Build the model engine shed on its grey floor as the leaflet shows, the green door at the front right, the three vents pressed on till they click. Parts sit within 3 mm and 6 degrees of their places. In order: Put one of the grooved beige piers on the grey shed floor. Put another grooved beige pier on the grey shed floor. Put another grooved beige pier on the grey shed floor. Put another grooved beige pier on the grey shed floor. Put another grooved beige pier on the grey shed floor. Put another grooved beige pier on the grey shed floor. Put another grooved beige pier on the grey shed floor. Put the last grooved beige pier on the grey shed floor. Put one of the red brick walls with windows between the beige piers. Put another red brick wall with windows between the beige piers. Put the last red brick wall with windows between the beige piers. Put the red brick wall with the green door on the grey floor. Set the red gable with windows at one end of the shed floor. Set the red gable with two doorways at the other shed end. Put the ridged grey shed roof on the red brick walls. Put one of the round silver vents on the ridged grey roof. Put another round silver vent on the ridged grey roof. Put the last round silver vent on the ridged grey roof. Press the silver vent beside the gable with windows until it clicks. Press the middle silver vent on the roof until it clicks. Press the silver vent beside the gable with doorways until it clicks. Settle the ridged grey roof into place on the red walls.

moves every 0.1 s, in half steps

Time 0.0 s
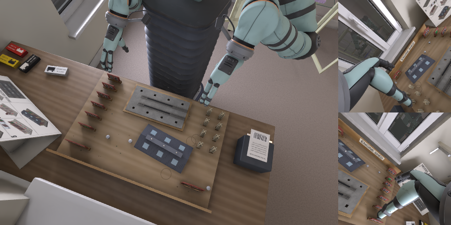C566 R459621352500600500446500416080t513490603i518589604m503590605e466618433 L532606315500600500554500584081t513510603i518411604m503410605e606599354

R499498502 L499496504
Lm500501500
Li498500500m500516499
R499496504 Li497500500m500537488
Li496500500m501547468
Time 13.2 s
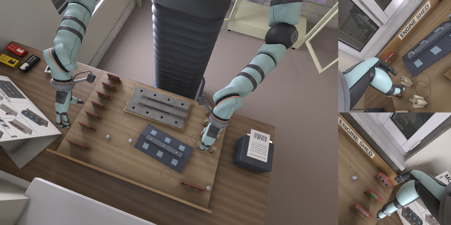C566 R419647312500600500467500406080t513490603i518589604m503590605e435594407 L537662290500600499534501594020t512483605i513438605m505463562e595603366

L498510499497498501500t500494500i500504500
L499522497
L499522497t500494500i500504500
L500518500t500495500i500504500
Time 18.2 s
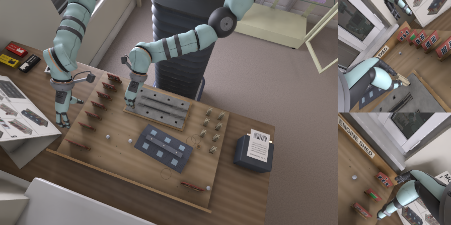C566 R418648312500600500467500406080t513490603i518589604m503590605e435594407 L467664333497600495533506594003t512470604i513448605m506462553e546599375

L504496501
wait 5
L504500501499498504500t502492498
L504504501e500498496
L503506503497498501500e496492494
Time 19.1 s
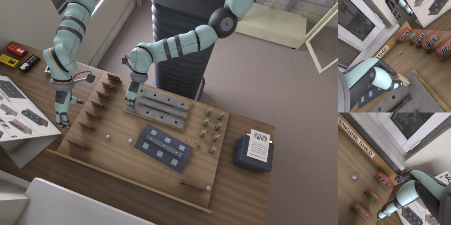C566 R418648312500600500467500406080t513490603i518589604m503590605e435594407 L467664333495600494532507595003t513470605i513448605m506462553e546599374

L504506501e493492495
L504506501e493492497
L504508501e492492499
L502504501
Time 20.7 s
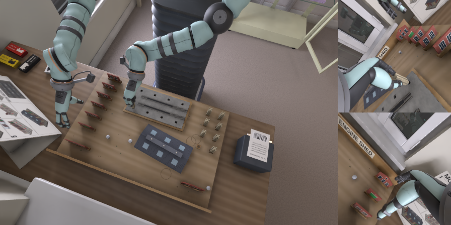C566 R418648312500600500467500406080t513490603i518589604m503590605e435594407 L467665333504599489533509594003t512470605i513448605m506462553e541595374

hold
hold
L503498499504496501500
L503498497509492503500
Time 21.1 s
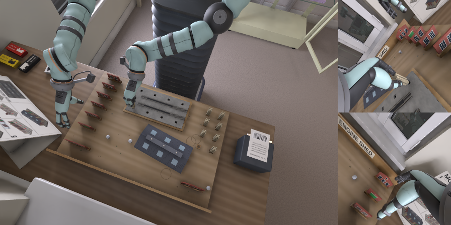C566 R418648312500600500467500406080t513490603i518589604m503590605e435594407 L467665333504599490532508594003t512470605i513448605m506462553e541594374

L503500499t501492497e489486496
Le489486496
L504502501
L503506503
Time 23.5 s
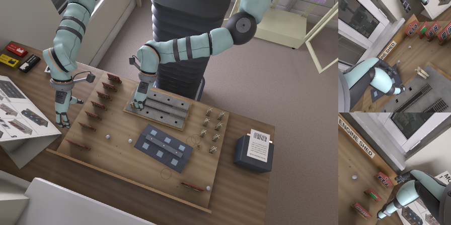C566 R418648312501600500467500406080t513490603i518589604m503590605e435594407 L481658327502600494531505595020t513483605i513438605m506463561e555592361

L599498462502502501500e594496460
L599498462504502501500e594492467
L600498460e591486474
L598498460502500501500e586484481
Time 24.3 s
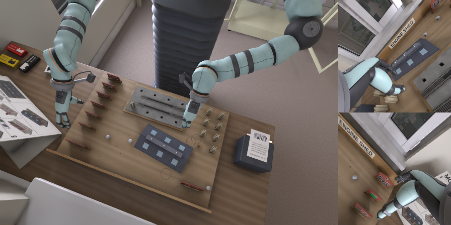C566 R419647312500600500467500406080t513490603i518589604m503590605e435594407 L524658309501600497533503595020t513483605i513438605m506464562e596585351

L595498463502500501500
L583498467502502501500
L565500475502502501500
L537514486
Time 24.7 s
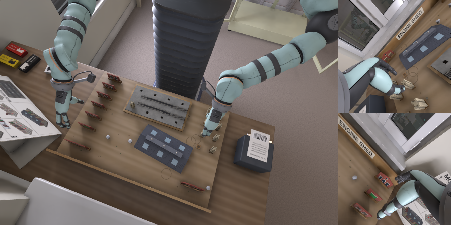C566 R419647312500600500467500406080t513490603i518589604m503590605e435594407 L541659302500600498533502594020t513483605i513438605m506464562e608580352

L515526495
L502518501
hold
hold
hold
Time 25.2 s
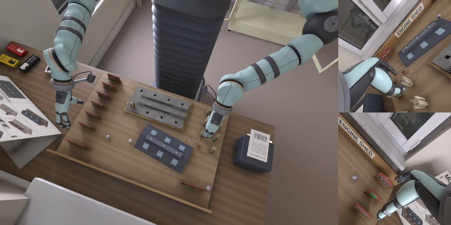C566 R419647312500600500467500406080t513490603i518589604m503590605e435594407 L541662302500600499533501594020t513483605i513438605m506464562e608582352

L501498503
hold
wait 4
L497496503
hold
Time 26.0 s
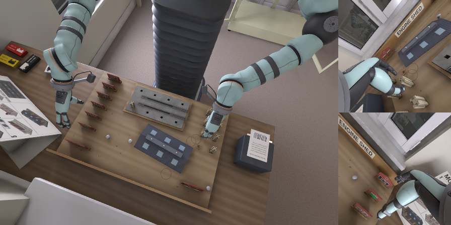C566 R419647312500600500467500406080t513490603i518589604m503590605e435594407 L541663302500600499533501594020t513483605i513438605m506464562e608582352

hold
hold
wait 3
L501508503t500494500i500505500
L502518501
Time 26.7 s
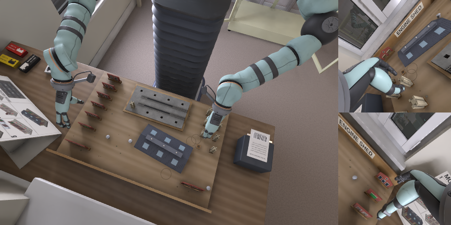C566 R419647312500600500467500406080t513490603i518589604m503590605e435594407 L541664302500600499533501594016t513481605i513440605m506464562e607582353

L499520502i500505500
L499516502t500495500i500505500
L501508503t500496500i500505500
L501500503t500496500i500505500
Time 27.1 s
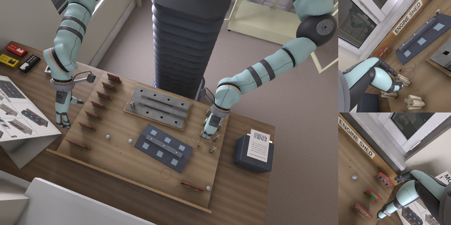C566 R419647312500600500467500406080t513490603i518589604m503590605e435594407 L541667302500600499533501594009t513476605i513445605m506464562e606585353

Lt500495500i500505500
Lt500495500i500505500
Lt500495500i501506500
Lt500496499i501504499
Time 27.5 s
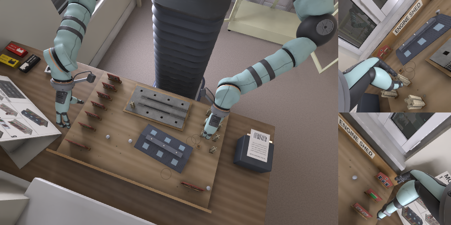C566 R419647312500600500467500406080t513490603i518589604m503590605e435594407 L541667302500600499533501594004t513472605i513449606m506464562e606585353

L499494502t501492497i502508497m500500498
L499488502i501508496m500500497
L499484502t501489497i501510497
L501482503m500500497
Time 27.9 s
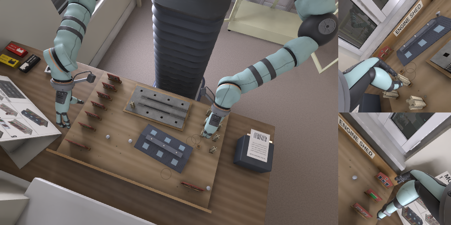C566 R419647312500600500467500406080t513490603i518589604m503590605e435594407 L541665302500600499533501594003t513472605i513450605m506464559e606584353

L501486503m500500497e500488494
hold
hold
Lm500500497
hold
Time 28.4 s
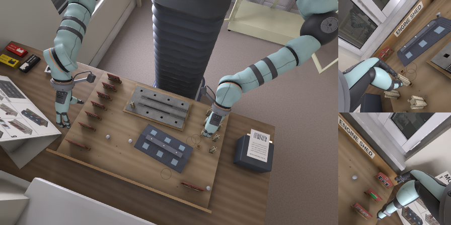C566 R419647312500600500467500406080t513490603i518589604m503590605e435594407 L541664302500600499533501594002t513471605i513450606m506463556e607582352

hold
L489476507499500502500m500499498
L474458514
L445468527
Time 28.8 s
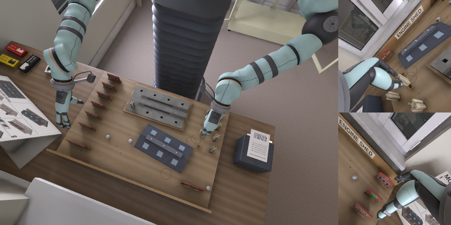C566 R419647312500600500467500406080t513490603i518589604m503590605e435594407 L538660303499600498533502594003t513471605i513450606m506463553e607581352

L418488538500498500500
L403494543e431526496
L398496545499500502500e422524499
L397496547e419526504
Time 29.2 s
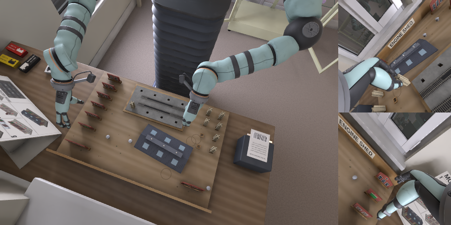C566 R419648312500600500467500406080t513490603i518589604m503590605e435594407 L518659311499600498533502594003t513471605i513450606m506462553e593586351

L399496548e416526509
L400498546e412522514
L400496544499498502500e408516519
L408496541e413512521
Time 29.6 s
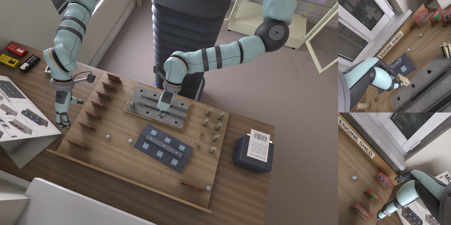C566 R419647312500600500467500406080t513490603i518589604m503590605e435594407 L495659321498600498532502595003t513471605i513450606m506462553e574591354

L420498536e423508523
L450510526e445506522
L478520513
L494518504499500502500
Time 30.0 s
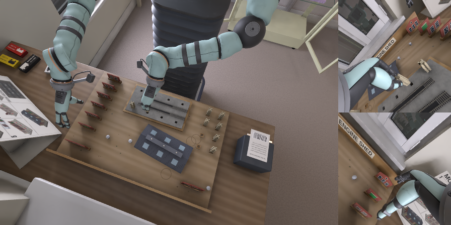C566 R418647312501600500467500406080t513490603i518589604m503590605e435594407 L483662327498600498532502595003t513471605i513450606m506462553e561593359

L502510501
hold
L504498501
hold
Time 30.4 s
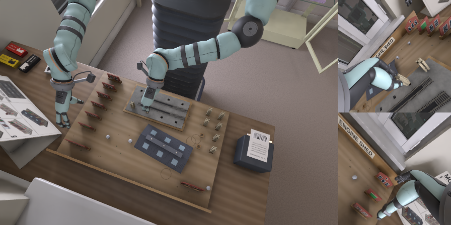C566 R418648312500600500467500406080t513490603i518589604m503590605e435594407 L483663327497600498532503595003t513471605i513450606m506462553e561593360

hold
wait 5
L504498501
hold
hold
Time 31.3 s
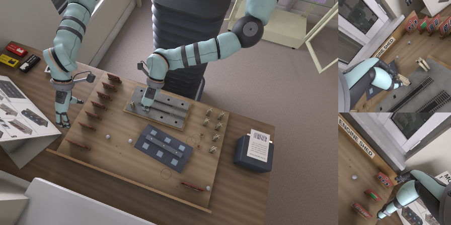C566 R418648312500600500467500406080t513490603i518589604m503590605e435594407 L483664327497600498532503595003t513471605i513450606m506462553e561594360

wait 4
L501498503
L501500503498502499500
L501504503
L502506501
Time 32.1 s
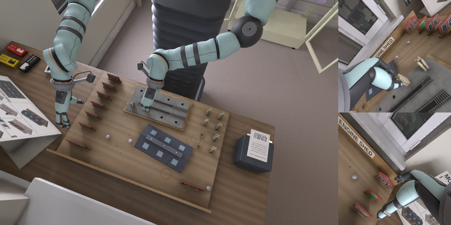C566 R418648312500600500467500406080t513490603i518589604m503590605e435594407 L483665327498600497533503594003t513471605i513450606m506462553e561594360

L502506501
L504506501
hold
L501498503
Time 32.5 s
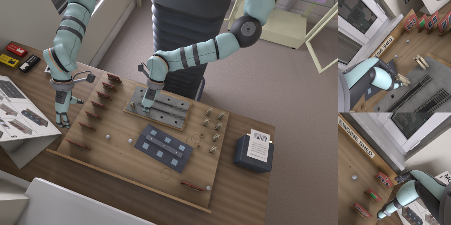C566 R418648312500600500467500406080t513490603i518589604m503590605e435594407 L483666327498600497533503594003t513471605i513450606m506462553e560594361

hold
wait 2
Lt500495499i501505499
L502496501t500499500i500501500
Lt500501500i500499500
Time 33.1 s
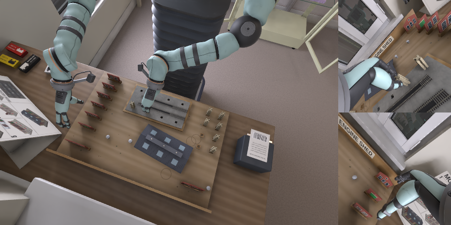C566 R418648312500600500467500406080t513490603i518589604m503590605e435594407 L483666327498600497533503594004t513472605i513449606m506462553e560594361

Lt500502500i500499500
Lt500502500i500498500
L502492501t500503500i499497500
L502472501t500507499i499493499m500500502
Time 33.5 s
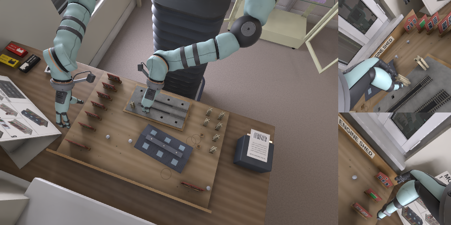C566 R418648312500600500467500406080t513490603i518589604m503590605e435594407 L483665326498600497533503594008t512475605i513446606m506462553e560594361

L504454501t500509499i500491499m500503504
L517460494m500501506
L532474484m500500505e532488478
L554488469i500499500m499499505e548486475
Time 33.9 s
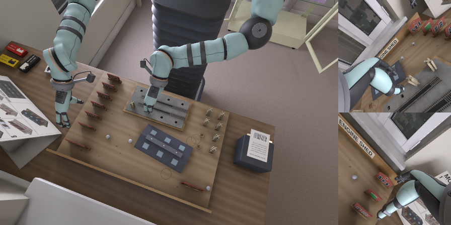C566 R418648312500600500467500406080t513490603i518589604m503590605e435594407 L487658324498600497533504594020t512483604i513438605m506464559e566592357

L574496455e562486476
L585496450e570484479
L588498447m500500501e569480481
L588498447
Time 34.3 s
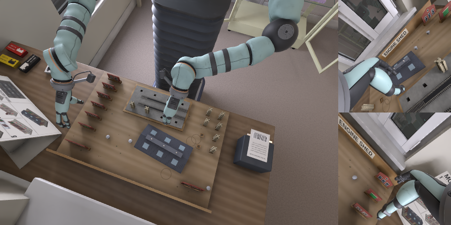C566 R419647312500600500467500406080t513490603i518589604m503590605e435594407 L506658312498600497533504594020t512483604i513438605m505464562e581589352

L588496447501500498500
L587496449
L587498449e553474490
L586498447e548470492
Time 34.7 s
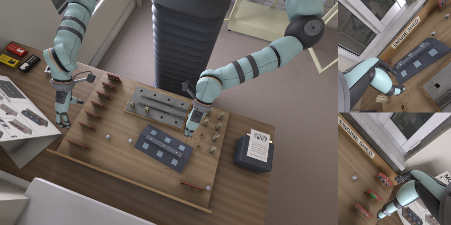C566 R419648312500600500467500406080t513490603i518589604m503590605e435594407 L525658300498600498533503594020t512483604i513438605m505464562e595583350

L586496447
L585496449
L585498450501500498500
L573498459
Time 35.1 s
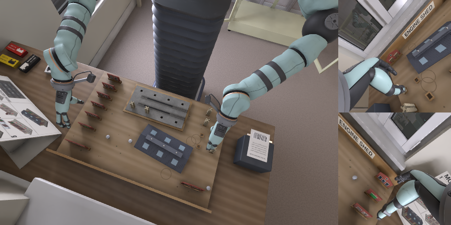C566 R419647312500600500467500406080t513490603i518589604m503590605e435594407 L542658290499600498533502594020t512483604i513438605m505464562e604578349

L555502467
L530514481500500500500
L510524495
L502516501
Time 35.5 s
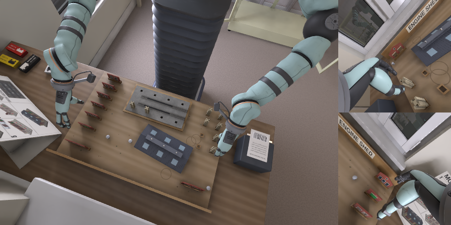C566 R419647312500600500467500406080t513490603i518589604m503590605e435594407 L550662285499600498533502594020t512483604i513438605m505464562e605578350

L499504504
hold
hold
L501496503
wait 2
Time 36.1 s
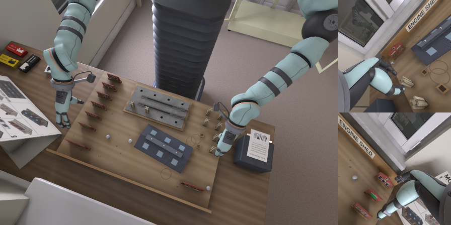C566 R419647312500600500467500406080t513490603i518589604m503590605e435594407 L550663285499600498533502594020t512483604i513438605m505464562e605579350

hold
hold
hold
L497496503
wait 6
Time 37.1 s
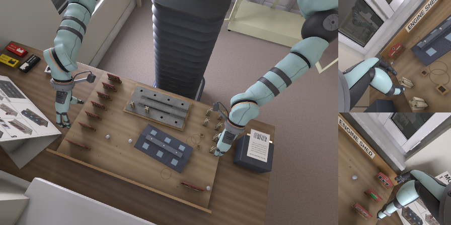C566 R419647312500600500467500406080t513490603i518589604m503590605e435594407 L549662285499600498533502594020t512483604i513438605m505464562e604579350

L501508503t500495500i500505500
L503518503
L501518503i500505500
L499514502501502498500t500496500i500505500
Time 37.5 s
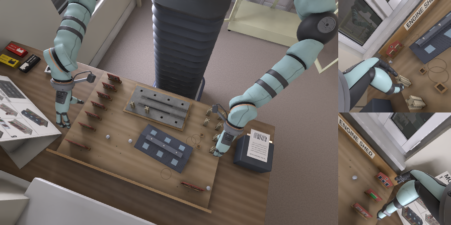C566 R419647312500600500467500406080t513490603i518589604m503590605e435594407 L550666285499600498533502594013t512479604i513443605m505464562e603581350

L501508503t500497500i500505500
L501500503500500500500t500497500i500505500
Lt500497500i500506500
Lt500496500i500506500
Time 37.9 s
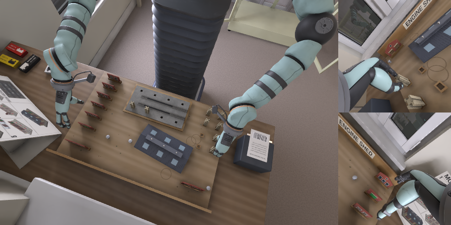C566 R419647312500600500467500406080t513490603i518589604m503590605e435594407 L550667285499600499534501594007t513475604i513449606m505464562e602582350

Lt500496500i501506500
Lt500498500
L499492502t501497499i501505498
L499488502t501492498i501509497m500500498
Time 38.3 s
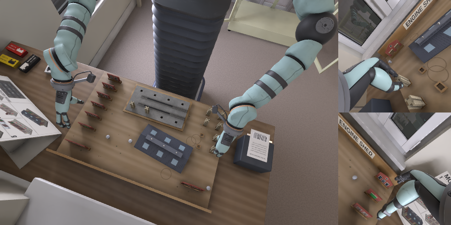C566 R419647312500600500467500406080t513490603i518589604m503590605e435594407 L550667285499600499534501594005t513475605i514452606m505464562e602582350

L501484503i501508497m500500497e502488494
L501482503t500490497i501508497e503486493
L501486503t501490497m500500497
hold
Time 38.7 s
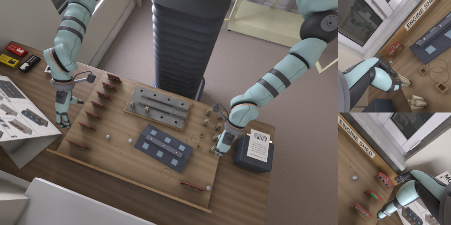C566 R419647312500600500467500406080t513490603i518589604m503590605e435594407 L550664285499600499533501594004t513474604i513452606m505463559e603579349

L499496504t501492498m500500497
hold
hold
Lm500500498
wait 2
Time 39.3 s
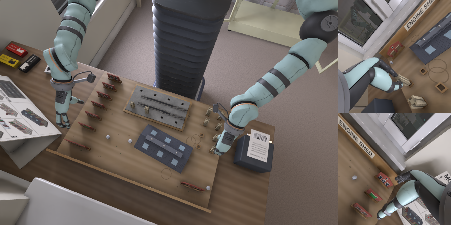C566 R419647312500600500467500406080t513490603i518589604m503590605e435594407 L550664285499600499534501594004t513474604i513452605m505463555e603579349

L490476509m500500498
L476458519
L453468536500498500500
L427486554
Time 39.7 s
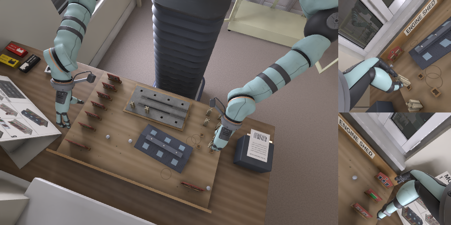C566 R419647312500600500467500406080t513490603i518589604m503590605e435594407 L544659289499600499533501594004t513474604i513452605m505463554e604578349

L413494562e463522501
L410496565e455522500
L408496564502498501500e448526502
L410498565e443528504
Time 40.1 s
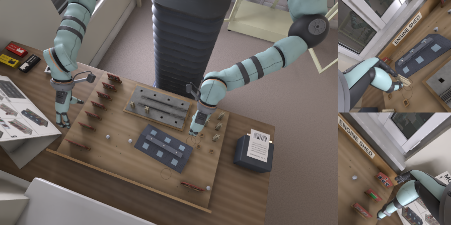C566 R419648312500600500467500406080t513490603i518589604m503590605e435594407 L524659303499600499532501595004t513474604i513452605m505463553e595583350

L410498565e439528509
L412496563499500502500e436526512
L420496560e438522513
L430500551e441518514
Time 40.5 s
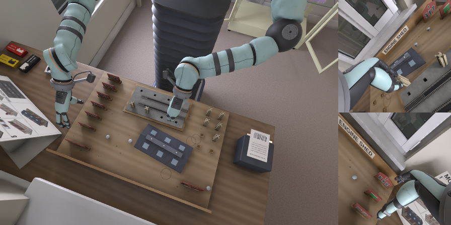C566 R419647312500600500467500406080t513490603i518589604m503590605e435594407 L505659316499600499532501595004t513474604i513452605m505463553e582589352

L455512535502498501500
L480520518
L495518507
L502510501
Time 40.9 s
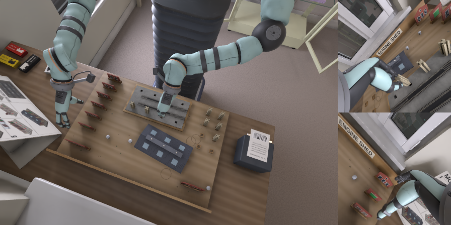C566 R418648312500600500467500406080t513490603i518589604m503590605e435594407 L498663321499600500531500595004t513474604i513452605m505463553e575592355

hold
hold
hold
hold
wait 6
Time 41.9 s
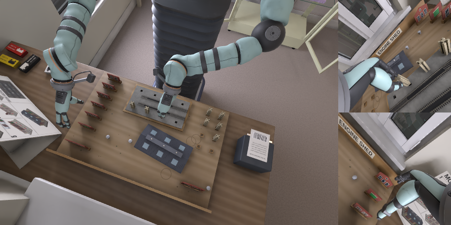C566 R418648312500600500467500406080t513490603i518589604m503590605e435594407 L498663320498600500531500595004t513474604i513452605m505463553e575592355

L502498501
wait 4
Lt502491498m500499499
hold
hold
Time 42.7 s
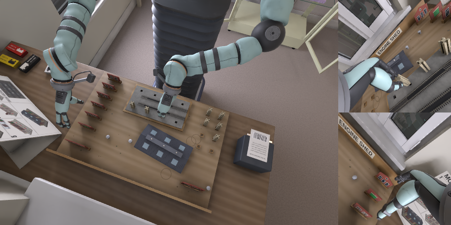C566 R418648312500600500467500406080t513490603i518589604m503590605e435594407 L498663320498600500531500595004t513474605i513452605m505462553e575592355

L501500503
L501502503
L501504503
L502506501
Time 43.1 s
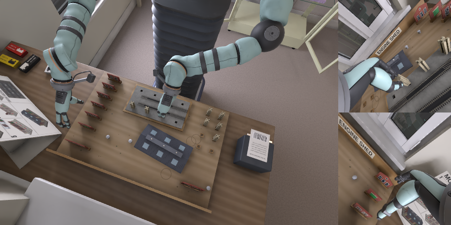C566 R418648312500600500467500406080t513490603i518589604m503590605e435594407 L498664321498600500531500595004t513474605i513452605m505462553e575593355

L502508501
L502506501
L501502503
hold
